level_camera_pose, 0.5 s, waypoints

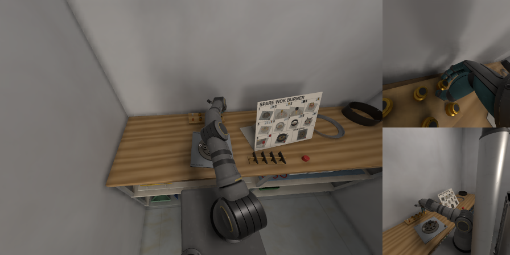R 214 660 703, -12 98 14, 76 0 64, 28, tips 13 19 104, 20 60 105, 5 59 105. Base. Camera 694, 0 76 65, 100 0 0
R554665426488598514576500564028t500500500i500500500m500500500 B500500500

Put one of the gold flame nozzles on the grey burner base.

R554665426488598514576500564015t500503500i500493500m500491500
